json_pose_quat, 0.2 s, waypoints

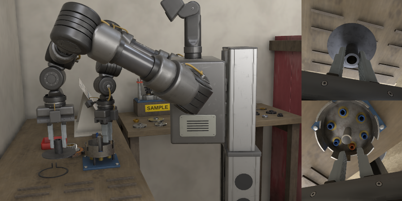R 382 -21 922, -1 0 -100, -26 -97 0, 22. L 486 241 982, 0 0 -100, -96 -27 0, 25. Base. Camera 113 1276 1293, 7 -98 -17, -100 -7 -3
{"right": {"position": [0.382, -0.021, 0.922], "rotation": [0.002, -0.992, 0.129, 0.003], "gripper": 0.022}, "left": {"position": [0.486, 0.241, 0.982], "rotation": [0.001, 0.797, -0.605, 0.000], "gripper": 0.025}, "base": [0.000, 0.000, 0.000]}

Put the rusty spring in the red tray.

{"right": {"position": [0.383, -0.021, 0.892], "rotation": [-0.001, -0.992, 0.124, -0.001]}, "left": {"position": [0.485, 0.241, 0.983], "rotation": [-0.002, 0.798, -0.602, 0.000], "gripper": 0.000}}
